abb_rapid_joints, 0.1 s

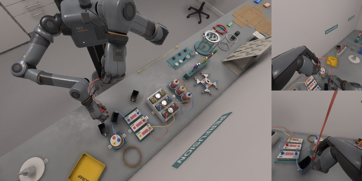R joints 51 56 -59 116 42 -57 83, 598 -44 972, -1 41 -91, 100 0 -1, 32, tips 17 22 123, 26 71 124, 6 71 124, -13 40 66. L joints 91 45 -34 95 75 -97 73, 588 17 1367, -1 -40 -91, -100 0 1, 0, tips 17 -43 123, 25 -62 127, 6 -33 114, -14 -43 56. Torso joints 665. Base. Camera 823 42 1780, -37 16 -92, 28 96 6
T_ROB_R: MoveAbsJ [50.5,55.9,-59.4,115.5,41.7,-57.0,83.4], vmax, fine, tool0;
T_ROB_R: g_MoveTo 32.0;
T_ROB_R: Set_thumb [17.0,22.4,123.3];
T_ROB_R: Set_index [25.7,70.7,124.3];
T_ROB_R: Set_middle [5.6,71.2,124.2];
T_ROB_R: Set_ring [-13.1,40.1,66.4];
T_ROB_L: MoveAbsJ [91.0,45.3,-34.0,94.9,75.0,-97.3,72.8], vmax, fine, tool0;
T_ROB_L: g_MoveTo 0.0;
T_ROB_L: Set_thumb [17.1,-42.8,122.5];
T_ROB_L: Set_index [24.8,-62.2,127.0];
T_ROB_L: Set_middle [5.6,-33.4,114.2];
T_ROB_L: Set_ring [-13.5,-42.7,56.4];
Set_torso [665.3];
Set_base [0.0,0.0,0.0];

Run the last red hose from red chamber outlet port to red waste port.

T_ROB_R: MoveAbsJ [50.5,55.7,-59.5,115.6,41.4,-57.2,83.7], vmax, fine, tool0;
T_ROB_R: g_MoveTo 31.9;
T_ROB_R: Set_thumb [17.0,23.1,123.1];
T_ROB_R: Set_index [25.8,70.4,124.3];
T_ROB_R: Set_middle [5.6,71.3,124.2];
T_ROB_R: Set_ring [-13.3,40.1,66.7];
T_ROB_L: Set_thumb [26.8,-82.6,97.6];
T_ROB_L: Set_index [21.8,-19.2,102.0];
T_ROB_L: Set_middle [5.6,-29.2,110.4];
T_ROB_L: Set_ring [-13.4,-42.7,56.3];
Set_base [0.2,0.0,0.0];
